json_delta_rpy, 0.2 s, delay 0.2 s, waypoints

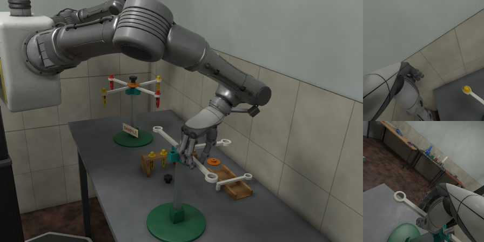R 312 -600 268, -9 1 -100, -99 9 9, 21, tips 15 31 134, 26 69 135, 7 69 135, -11 45 64. L 659 230 432, 0 0 -100, -100 0 0, 104, tips 9 10 133, 25 -112 135, 7 -113 135, -11 -113 131. Base. Camera -200 -1175 705, 57 72 -39, 80 -60 5

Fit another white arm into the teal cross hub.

{"right": {"position": {"x": 0.0, "y": 0.0, "z": 4.0}, "rotation": {"roll": 2.8, "pitch": -2.7, "yaw": -3.9}, "grip": 0.22, "thumb": {"thumb_x": 0.3, "thumb_y": 0.1, "thumb_z": 0.0}, "index": {"index_x": 0.0, "index_y": 0.4, "index_z": 0.0}, "middle": {"middle_x": 0.0, "middle_y": 1.2, "middle_z": 0.0}, "ring": {"ring_x": 0.0, "ring_y": -1.3, "ring_z": 7.4}}, "left": {"position": {"x": -0.2, "y": 0.0, "z": 0.2}, "rotation": {"roll": -0.1, "pitch": -0.1, "yaw": 0.0}}, "base": {"forward": 0.1, "left": 0.6, "turn_left": 0.0}}
